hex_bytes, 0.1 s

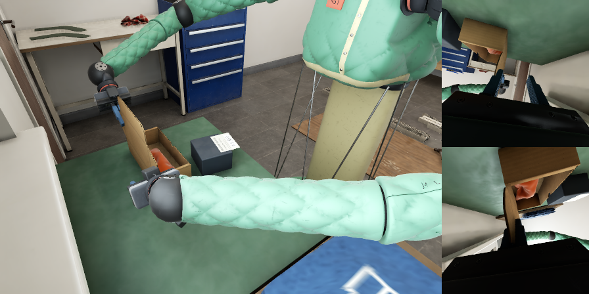R -322 482 760, 49 50 -72, 83 0 56, 3. L -188 484 483, -49 50 71, -83 0 -56, 50. Base. Camera 1374, 1 61 79, 100 -1 0

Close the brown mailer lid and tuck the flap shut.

7F98027FF800800800FFF7A18088968327FE81D8AC8027FE7FD
